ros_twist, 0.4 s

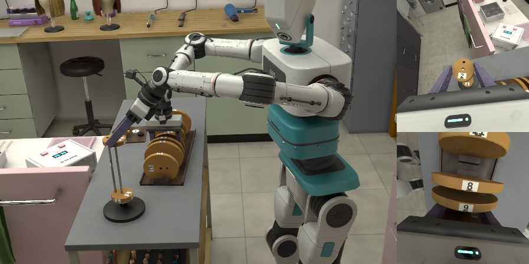R 495 -186 35, 0 0 -100, 95 -33 0, 79. L 687 66 273, 65 -21 -73, -35 -94 -4, 66. Base. Camera 725 1530 994, -18 -88 -45, -97 23 -6

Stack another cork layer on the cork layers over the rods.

right_twist: {linear: {x: 0.000, y: 0.000, z: 0.000}, angular: {x: 0.00, y: 0.00, z: 0.00}}
right_gripper: {position: 0.066}
left_twist: {linear: {x: 0.003, y: -0.001, z: -0.033}, angular: {x: 0.00, y: 0.00, z: 0.00}}
left_gripper: {position: 0.054}
cmd_vel: {linear: {x: 0.000, y: 0.000}, angular: {z: 0.000}}
